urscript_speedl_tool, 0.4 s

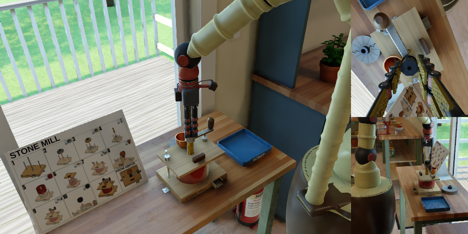R 18 653 878, 0 100 0, 14 0 -99, 32. Camera 892, -3 56 83, 100 5 0

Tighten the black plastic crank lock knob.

speedl(in_tool([0.000, 0.000, 0.001, 0.00, -0.01, 2.10]), a=5)
rq_move(216)
